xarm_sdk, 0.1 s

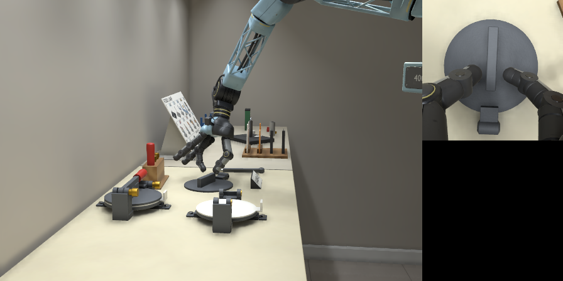R 547 -602 966, 34 27 -90, 62 -78 0, 28, tips 0 -27 176, 30 124 158, 0 24 178, -30 125 157. Camera 1141 933 1345, -36 -92 -17, -93 36 0
arm.set_servo_cartesian([547.0, -602.3, 965.6, -179.9, -25.8, 38.4])
arm.set_gripper_position(155)
arm.move_thumb(0.0, -26.6, 175.8)
arm.move_index(30.3, 124.2, 157.5)
arm.move_middle(0.0, 24.4, 177.9)
arm.move_ring(-30.3, 125.0, 156.6)

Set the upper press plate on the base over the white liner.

arm.set_servo_cartesian([547.8, -601.2, 949.6, -179.6, -25.7, 37.9])
arm.set_gripper_position(156)
arm.move_thumb(0.0, -27.0, 175.9)
arm.move_index(30.3, 124.4, 156.3)
arm.move_middle(0.0, 24.7, 178.0)
arm.move_ring(-30.3, 125.3, 157.0)
